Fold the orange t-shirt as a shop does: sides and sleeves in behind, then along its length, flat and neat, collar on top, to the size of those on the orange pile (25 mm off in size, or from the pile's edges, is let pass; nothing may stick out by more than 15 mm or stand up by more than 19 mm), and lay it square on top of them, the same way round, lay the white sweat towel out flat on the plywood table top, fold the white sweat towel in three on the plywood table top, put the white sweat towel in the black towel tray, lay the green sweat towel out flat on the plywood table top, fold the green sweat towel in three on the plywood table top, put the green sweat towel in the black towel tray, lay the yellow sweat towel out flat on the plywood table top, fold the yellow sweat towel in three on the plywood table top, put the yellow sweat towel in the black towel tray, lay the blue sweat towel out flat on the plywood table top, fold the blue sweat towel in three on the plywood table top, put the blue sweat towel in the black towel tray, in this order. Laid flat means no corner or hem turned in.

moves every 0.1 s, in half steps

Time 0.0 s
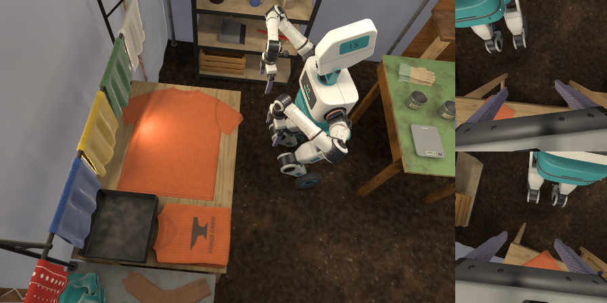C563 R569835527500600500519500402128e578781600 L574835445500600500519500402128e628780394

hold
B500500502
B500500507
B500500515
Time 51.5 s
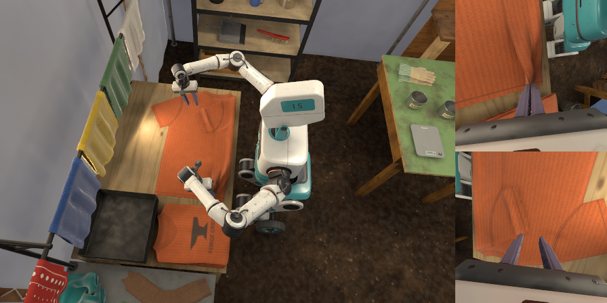C563 R469859503521598499403521507043e525797529 L501866369546589497589454494003e523793317

L485516500498500473500
L489516500498500475500
L494516500499502477500
L494514500499502481500
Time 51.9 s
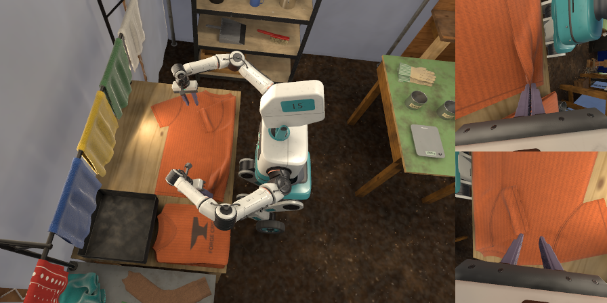C563 R469859503521598499403521507043e525797529 L499870370562578496578438494003e514798325

L496512500498500484500
L498508501
Le495498509
L500500500500500500500
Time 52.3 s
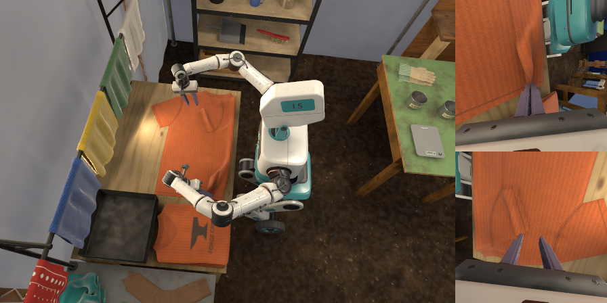C563 R469859503521598499403521507043e525797529 L499871370566575495575434494003e511800329

hold
hold
L504494499501500502500
L508490499500500506500
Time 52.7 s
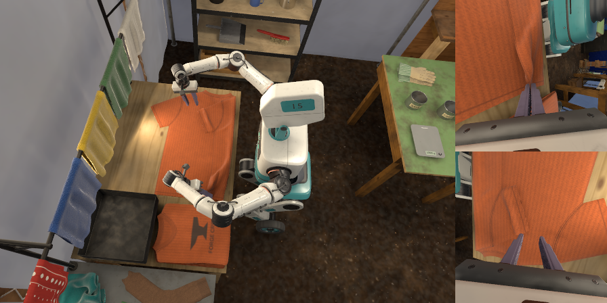C563 R469859503521598499403521507043e525797529 L499870369565576495575435494003e512799328

L510486498499500509500
L513486499499500509500
L514490498502500510500
L518492497502500510500
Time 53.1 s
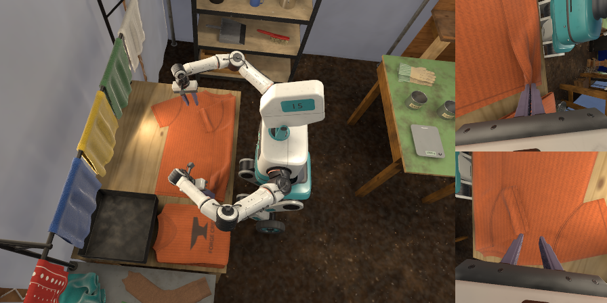C563 R469859503521598499403521507043e525797529 L502868369559580496580441494003e516796324

L525496497
L527500498
L523504499500500496500
L519504499500500494500
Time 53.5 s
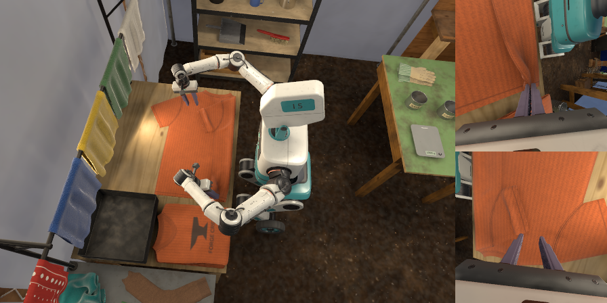C563 R469859503521598499403521507043e525797529 L508868369559580496580441494003e519796320

L513508499498500486500
L508512499499500481500
L504514500498500479500e479512522
L503512501498500484500
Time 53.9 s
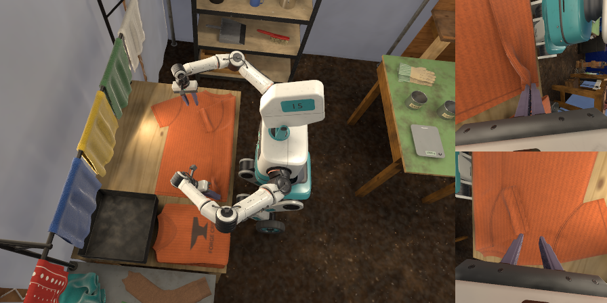C563 R469859503521598499403521507043e525797529 L509870369569572495572431495003e516799323

L500506500499500492500
hold
L500500500
hold
R502500499500500500497
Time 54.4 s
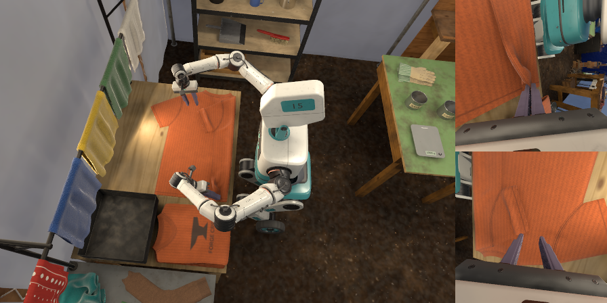C563 R469859503521598499403521507043e525797529 L509871369571571495570429495003e514800324

R511502500499496503500
R522502500500492504500 L500500500500500500510
R530502501498490505500 L500500500500500500504
R532502500498490505500 L500500500500500500505
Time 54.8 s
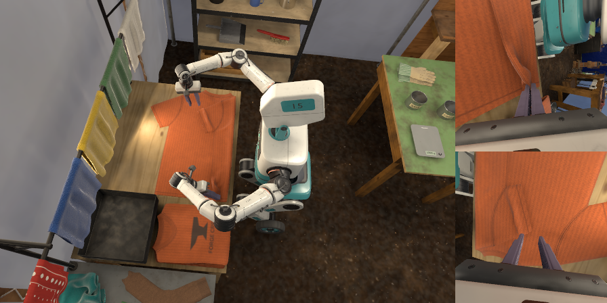C563 R473859503518598499402518502040e529796534 L509871369571571495571429495003e514800324

R534506499498488505492e532492530
R534508499498486505487 L500498500500500500505
R536508498498486505500
R535510501499486507494 L498498501500500500506
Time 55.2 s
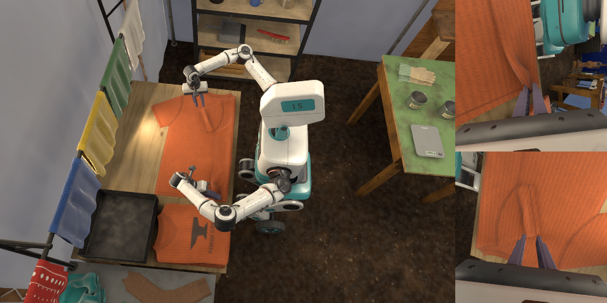C563 R480861503514599499401514492027e536795541 L509871369571571495571429495009e514800324

R535512501499486507500
R534514499497484508495 L498500501500500500504
R534516499497480508500 L496498501
R537520500499476509495 L492494501500500500504
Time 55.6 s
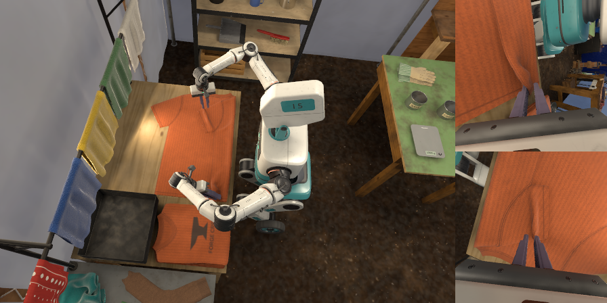C563 R488864503508600499402507479016e544798548 L509870369571571495570429495016e514800324

R534526499499476509500 L487488501499500503500
R530528499499476509500 L483484500500500504504
R517526500500480506500 L477480503501500508500
R506522500500486504500 L473478502502500514503
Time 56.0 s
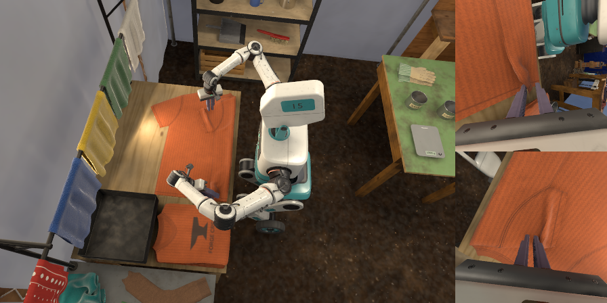C563 R494870503501600500407501463011e550801553 L505867369568573495573432495024e514798325

R495520498 L467472503501500523500
R487518494500498500503 L463468504501500530503
R480512493 L458472504501500530500
R477508490 L456478503502500527500e516472498
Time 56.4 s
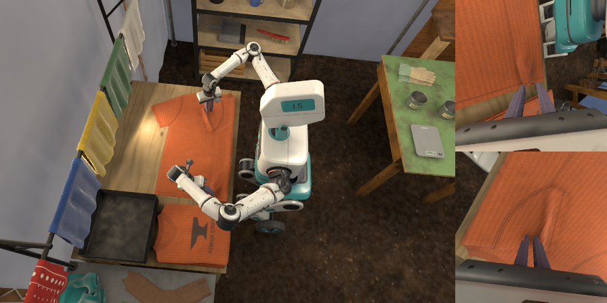C563 R491873502500600500409500460014e548802552 L497861370552585496585447494030e518793324

R471504486500500500495 L455486505502500527500
R463502483e469488476 L453492506502500525500
R454500478 L452496504503500523500
R452500476 L452496504503500523500
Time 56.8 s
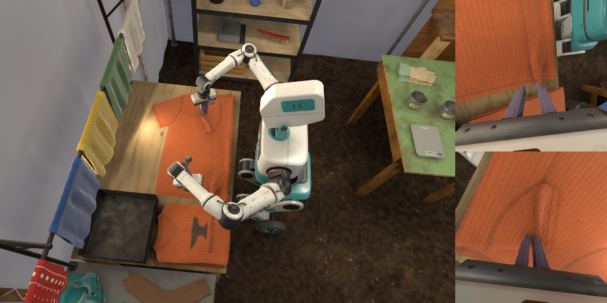C563 R484874498500600500409500460008e541800547 L487859371536593497593464494030e519789324

R453500480 L455496505501500523500
R456500483501500502504 L457496505500500522503
R461496488 L461496505501500519500
R467492492500500500507 L463498504503500518500
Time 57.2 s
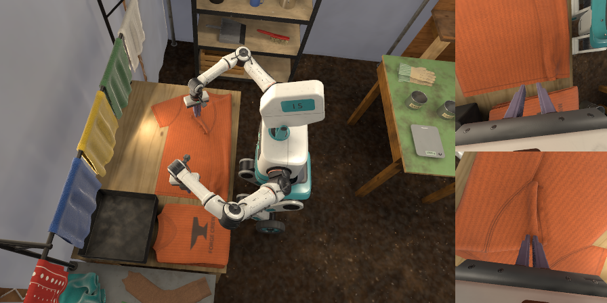C563 R474874494500600500409500460008e533800540 L477858372520598498598480493030e520788324

R472484494 L465498503503500518500
R474478495499500503504 L467498505500500517500
R477472496 L469498504500500515500
R480470497 L471498503502500514500
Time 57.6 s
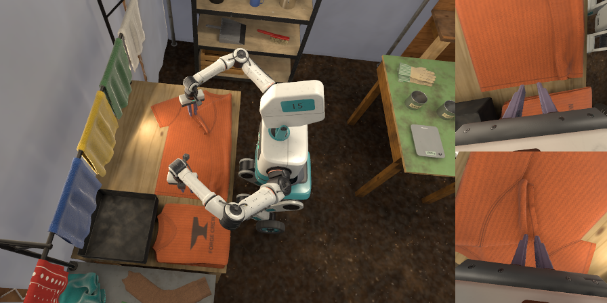C563 R468869493500600500409499460018e530799537 L470857373508600499599492493033e521788323

R482470499 L475498502501500513500
R485474500 L477500503500500511500e503494501
R491486499 Le503492503
R496496500500500500503 L496500501
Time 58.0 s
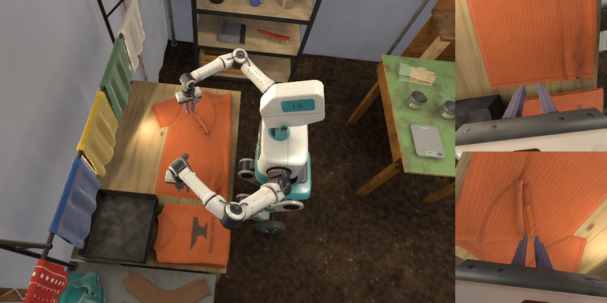C563 R465864493499600500409499460018e529797534 L466857373501600500600499493033e521787323

hold
hold
hold
hold
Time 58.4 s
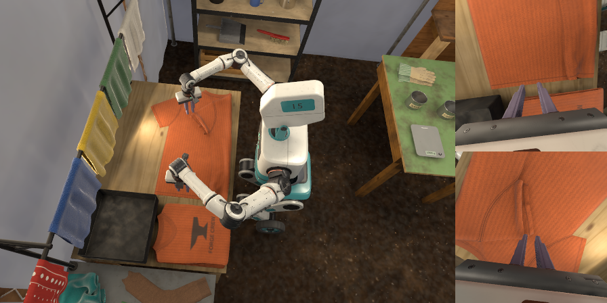C563 R465864493500600500409500460021e529797534 L466857373501600499600499493033e521787323

hold
R506500500500496500500
R511500500500490500505
R512500502500488500500
R512500502500488500500
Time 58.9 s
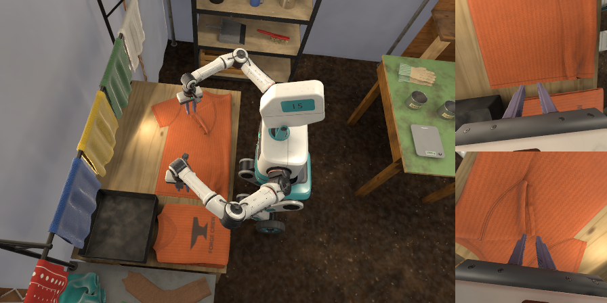C563 R467864493499600500411499454026e530798535 L466857373501600499600499493033e521787323

R511502500500488500500
R511504500499488498505
R509504501501488497500
R509504501502488499500
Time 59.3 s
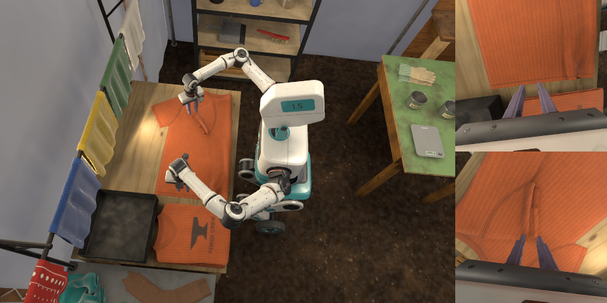C563 R469865493500600500416500446031e531798536 L466857373501600499600499493033e521787323

R509504501500488500500e506494504
R510506503500488500505
R509506501500488500500
R509508501500488500500
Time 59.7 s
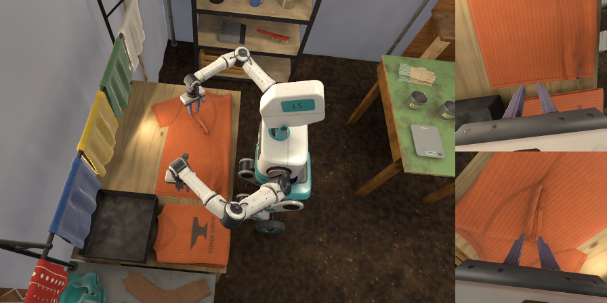C563 R471866493500600500421500439036e532798538 L466857373501600500600499493033e521787323

R507514501
R508520503500496500500
R508528503
R505532502500500500495
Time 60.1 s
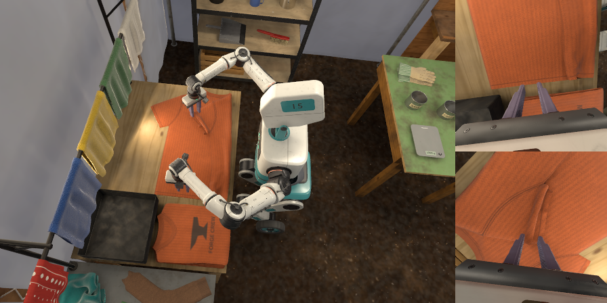C563 R473870494500600500423500436036e533799539 L466857373501600500600499493033e521787323

R505524502
R503512503
L500500500501500502500
hold
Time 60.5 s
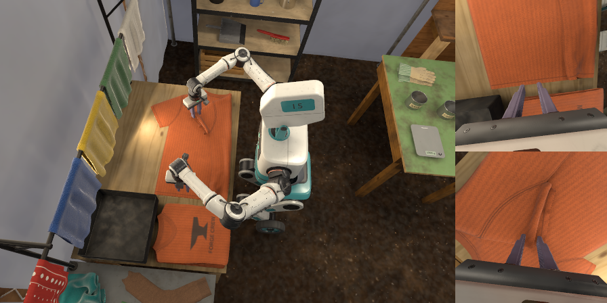C563 R474873494500600500423500436031e533801540 L466857373500600500600500493033e521787323

R500500500500500500490
hold
hold
hold
R501500502500500500490
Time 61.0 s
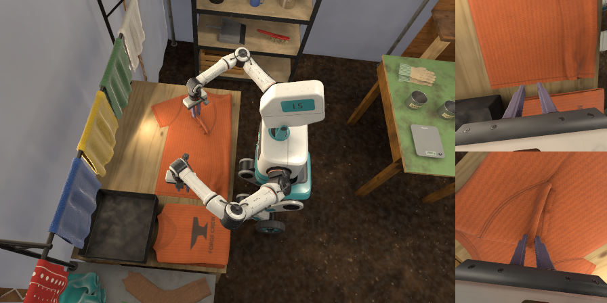C563 R474873494500600500423500436021e533801540 L466857373500600500600500493033e521787323

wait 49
R500500500500500500495
R500500500500500500495
R500500500500500500495
hold
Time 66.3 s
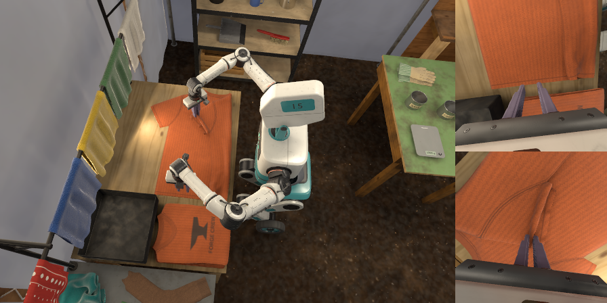C563 R474873495500600500423500436006e533801540 L466857373500600500600500493033e521787323

hold
hold
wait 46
R502488499500502500500
R504478500500504500500
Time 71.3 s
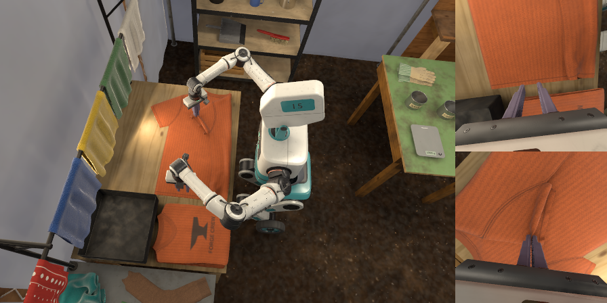C563 R474872495500600500423500437004e533801540 L465857373500600500600500493033e521787323

R505472502500504500500
R508472503499506498500
R510470503499506498500
R512468504500506496500
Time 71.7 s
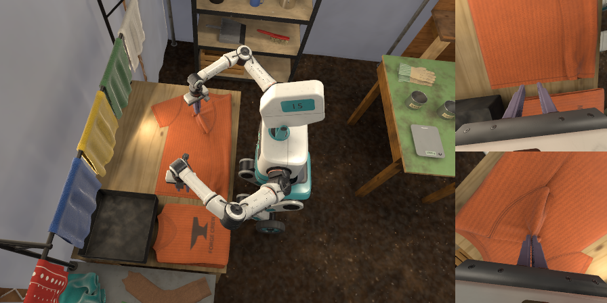C563 R476865495501600500420501440004e535798541 L466857373500600500600500493033e521787323

R516466507500506496500
R520464507500506496500
R525462509500506494500
R528464510500508494500
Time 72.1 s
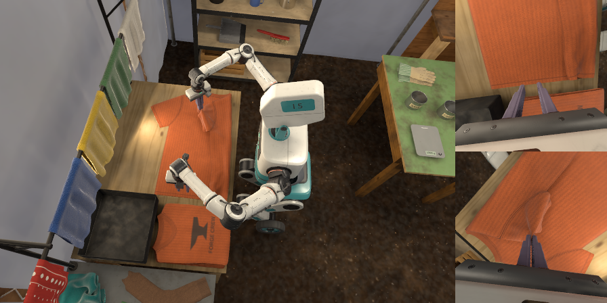C563 R480857497505600500417504444004e537796542 L466857373500600500600500493033e521787323

R528464510500508494500e517482506
R532464509500508494500
R535466507500508496500
R539468506500510496500
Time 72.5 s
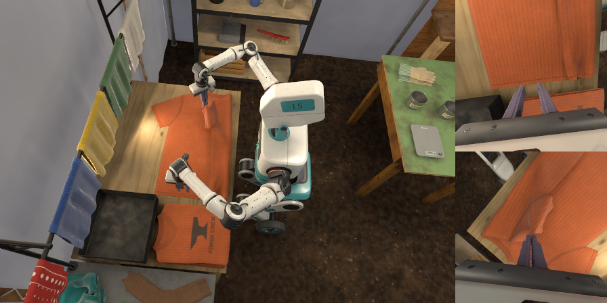C563 R488850499508600499414506449004e541793544 L466857373500600500600500493033e521787323

R545468505501510497500
R553468504502512499500
R558470505502512499500
R558472505501512497500
